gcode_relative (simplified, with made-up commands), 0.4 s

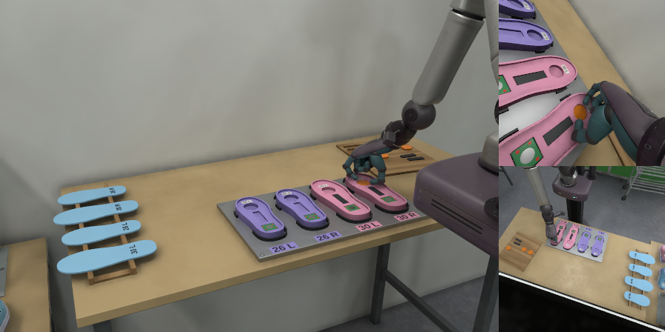R 455 38 25, 0 -1 -100, 86 50 0, 21, tips 17 21 107, 17 71 108, 6 45 64, -10 42 57, -22 41 52. Base. Camera -457 739 555, 85 -35 -40, -38 -92 -1

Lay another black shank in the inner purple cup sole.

G91 G1 X5.2 Y-10.9 Z18.7 A0.0 B0.1 C-1.2 S13.6
M100 (thumb) 0.8 5.7 -1.0
M100 (index) 1.0 -6.4 -1.0
M100 (middle) 0.0 -1.0 9.5
M100 (ring) 0.1 -2.2 9.3
M100 (little) 0.5 -1.6 7.0
